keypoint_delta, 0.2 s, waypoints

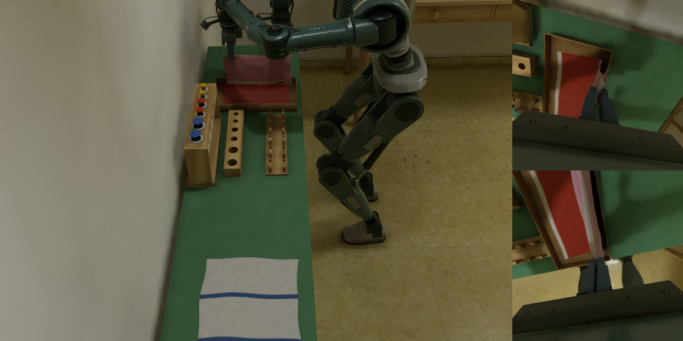R 47 1045 1682, 0 100 0, 2 0 100, 2. L -135 1045 1692, -2 100 0, 3 0 100, 8. Base. Camera 1195, -3 69 72, 100 4 0

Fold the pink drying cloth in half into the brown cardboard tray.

R501510484499500508499500499 L498511485503500499503500508 B500500500
